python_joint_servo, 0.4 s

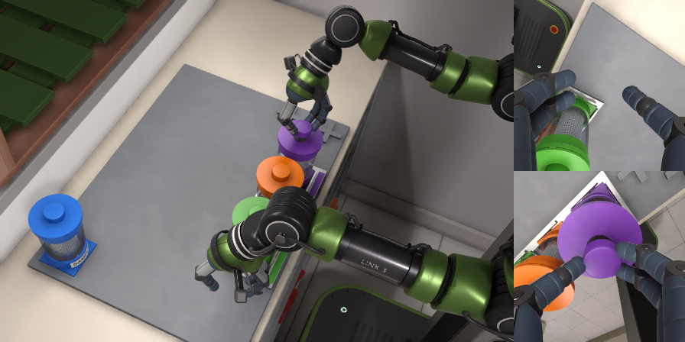R joints -7 -12 113 33 -78 133, 401 -116 1004, -9 5 -99, -57 -82 1, 27, tips 0 -21 144, 12 23 146, -12 23 146. L joints 4 -22 117 -16 -58 -154, 381 268 978, 0 0 -100, 90 44 0, 45, tips 0 32 145, 12 -31 147, -12 -31 147. Torso joints 830. Base. Camera 233 692 1918, 18 -57 -80, -91 -41 9
right.servo_j([-0.115, -0.211, 1.975, 0.575, -1.360, 2.327])
right.gripper.move(0.027)
right.move_thumb(0.000, -0.021, 0.144)
right.move_index(0.012, 0.023, 0.146)
right.move_middle(-0.012, 0.023, 0.146)
left.servo_j([0.070, -0.389, 2.043, -0.285, -1.010, -2.688])
left.gripper.move(0.045)
left.move_thumb(0.000, 0.032, 0.145)
left.move_index(0.012, -0.031, 0.147)
left.move_middle(-0.012, -0.031, 0.147)
torso.move(0.830)
base.move(0.000, 0.000, 0.000)

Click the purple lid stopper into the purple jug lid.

right.servo_j([-0.114, -0.214, 1.926, 0.582, -1.316, 2.295])
right.gripper.move(0.012)
right.move_thumb(0.000, 0.012, 0.126)
right.move_index(0.012, -0.007, 0.133)
right.move_middle(-0.012, -0.007, 0.133)
